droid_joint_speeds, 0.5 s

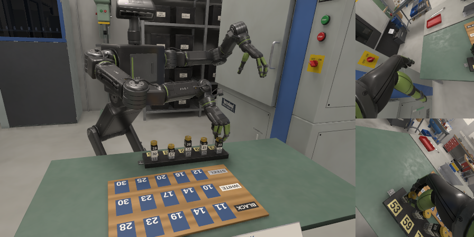R joints 75 5 -86 84 37 -87 85, 536 59 91, 1 0 -100, 99 -11 1, 17, tips 18 30 124, 24 63 125, 6 62 125, -10 42 56, -22 42 51. L joints 93 64 -62 103 76 -90 35, 502 330 336, 0 0 -100, -100 0 0, 96, tips 15 12 123, 21 -106 124, 4 -106 125, -13 -107 122, -28 -104 102. Torso joints 351. Base. Camera 994 -674 480, -65 68 -34, 71 70 3

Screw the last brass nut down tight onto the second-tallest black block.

[-0.01, -0.05, 0.02, -0.04, -0.02, -0.12, 0.14, 1.00, -0.015, -0.007, 0.006, 0.001, 0.005, 0.002, -0.001, 0.003, 0.000, 0.000, 0.000, 0.000, 0.000, 0.000, 0.000, 0.01, 0.00, 0.00, 0.02, 0.00, -0.01, 0.01, 0.00, 0.000, 0.000, 0.000, 0.000, 0.000, 0.000, 0.000, 0.000, 0.000, 0.000, 0.000, 0.000, 0.000, 0.000, 0.000, 0.000, 0.000, 0.000, 0.000]
